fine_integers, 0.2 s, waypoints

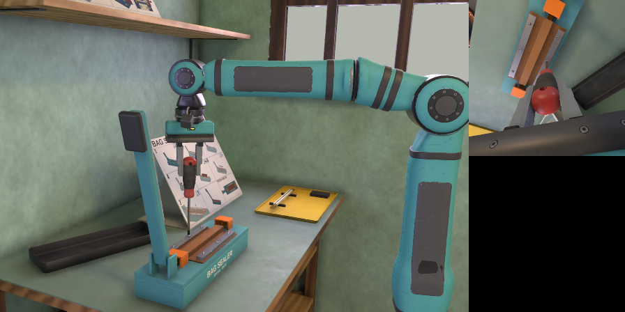R 544 259 1045, 0 0 -100, 60 80 0, 31. Camera -184 1004 1305, 61 -77 -21, -78 -63 3
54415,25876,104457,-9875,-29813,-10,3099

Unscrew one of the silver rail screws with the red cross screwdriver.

54401,25885,104230,-661,-31469,-43,2153
